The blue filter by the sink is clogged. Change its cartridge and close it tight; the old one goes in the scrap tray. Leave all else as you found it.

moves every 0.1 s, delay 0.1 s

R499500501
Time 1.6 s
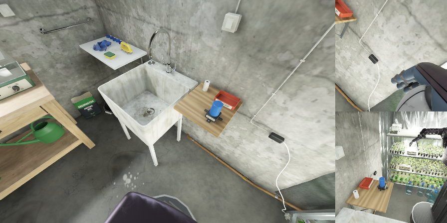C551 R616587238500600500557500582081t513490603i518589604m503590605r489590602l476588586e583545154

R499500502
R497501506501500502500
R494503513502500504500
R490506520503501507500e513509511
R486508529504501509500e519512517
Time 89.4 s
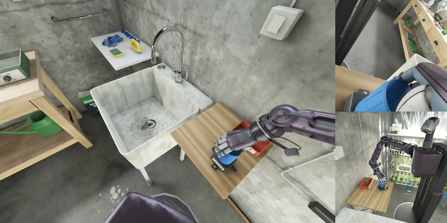C551 R556617296500600499401500487080t512492604i518584606m504586605r489586602l477585587e600539250

R499473500
R498460499
R494453495500501500500
R489454487
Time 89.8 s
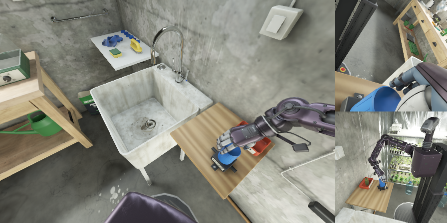C551 R556606296500600500401500487078t512493604i517582606m503585606r489586602l477585587e600531246

R485460480500500500500i501504499
R486470480
R488481485
R493491493
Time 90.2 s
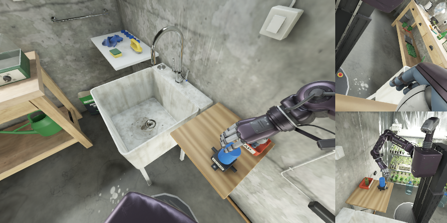C551 R552591290500600500401500488079t512493604i518584606m503585606r489586602l477585587e600523239

hold
hold
R499500500
hold
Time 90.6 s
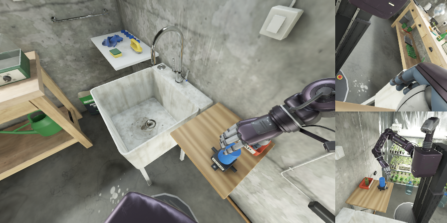C551 R551590288500600500401500488079t512493604i518585606m503585606r489586602l477585587e600523239

hold
hold
hold
hold
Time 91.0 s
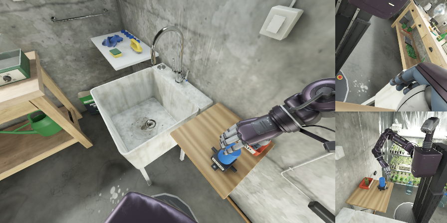C551 R551590288500600500401500488079t512493604i518585606m503585606r489586602l477585587e600523239

hold
hold
hold
hold
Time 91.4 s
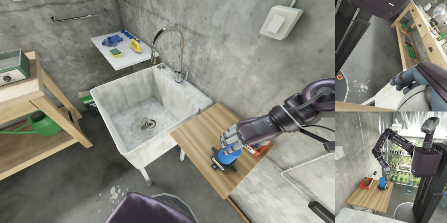C551 R551590288500600500401500488079t512493604i518585606m503585606r489586602l477585587e600523239

done
